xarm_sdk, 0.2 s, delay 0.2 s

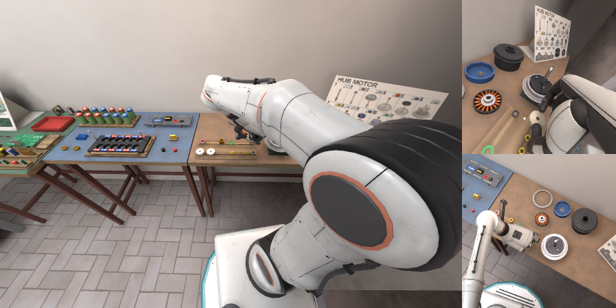R 505 -18 943, 17 0 -99, -7 -100 -1, 16, tips 24 40 155, 24 91 157, 9 64 89, -15 61 80, -31 59 73. Base. Head -9 49. Camera 18 145 1415, 65 -10 -75, -15 -99 0
arm.set_servo_cartesian([505.1, -17.6, 942.8, -179.6, -9.8, -3.9])
arm.set_gripper_position(100)
arm.move_thumb(24.4, 40.0, 154.8)
arm.move_index(24.5, 90.9, 157.0)
arm.move_middle(9.0, 63.8, 89.2)
arm.move_ring(-14.6, 60.8, 79.7)
arm.move_little(-31.1, 59.1, 72.6)
base.move(0.0, 0.0, 0.0)
head.move(-8.7, 48.8)

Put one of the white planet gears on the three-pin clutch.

arm.set_servo_cartesian([501.6, -100.7, 960.2, -180.1, -9.4, -20.8])
arm.set_gripper_position(4)
arm.move_thumb(25.5, 49.6, 151.2)
arm.move_index(26.0, 82.4, 153.2)
arm.move_middle(9.0, 63.8, 89.0)
arm.move_ring(-15.0, 61.2, 79.1)
arm.move_little(-30.3, 58.6, 73.2)
base.move(0.2, 0.0, 0.0)
